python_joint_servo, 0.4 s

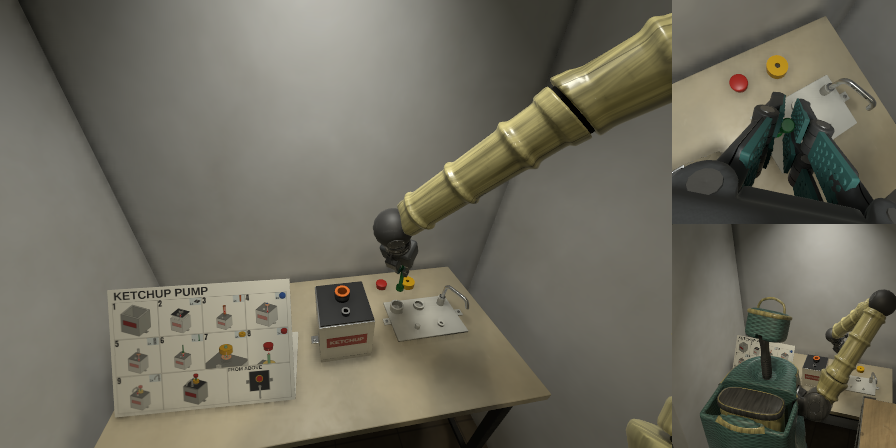R joints 149 25 19 128 84 52 126, 667 -293 216, 39 -38 -84, -71 -70 -1, 10. Torso joints 582. Camera 139 -14 695, 85 -13 -51, -15 -99 0
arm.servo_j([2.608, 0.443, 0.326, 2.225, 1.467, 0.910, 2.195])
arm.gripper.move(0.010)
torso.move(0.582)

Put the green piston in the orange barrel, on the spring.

arm.servo_j([2.673, 0.387, 0.464, 2.257, 1.579, 0.919, 2.077])
arm.gripper.move(0.000)
